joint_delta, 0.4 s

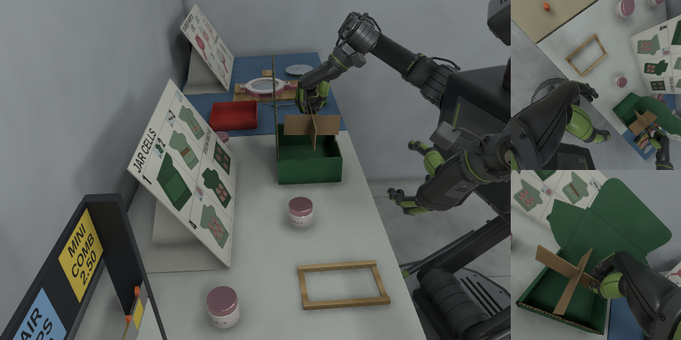R joints 127 59 -94 127 80 -92 82, 423 -223 974, 10 2 -99, 96 -26 9, 0, tips 15 41 125, 24 54 125, 5 55 125, -10 43 56, -22 42 51. L joints 105 72 -68 110 126 -82 126, 394 188 1046, 0 -97 -25, -36 -24 90, 72, tips 15 -3 125, 24 -90 125, 6 -90 125, -10 -40 66, -21 -39 60. Torso joints 234. Base. Camera 750 700 1453, -15 -82 -56, -97 22 -7

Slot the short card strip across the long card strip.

R480540486487491492438500t500511496i499495498m501495498r500500500l501499501 L500500500500500500500501t500500500i500500500m500500500r500500500l500500500 B500500500
